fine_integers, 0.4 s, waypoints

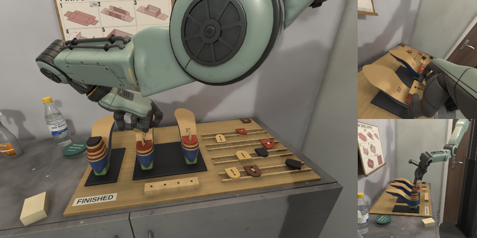R 615 175 171, 25 -10 -96, -39 -92 0, 24, tips 22 26 129, 22 85 131, 8 54 76, -14 52 67. Base. Camera 144 282 423, 80 -41 -43, -47 -88 -5
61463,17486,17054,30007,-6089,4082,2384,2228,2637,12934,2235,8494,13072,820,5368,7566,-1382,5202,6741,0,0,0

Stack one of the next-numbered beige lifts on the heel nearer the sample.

61072,17485,15775,29912,-6351,3921,864,2228,3034,12739,2334,7991,12874,818,5369,7556,-1380,5206,6733,11,0,-1
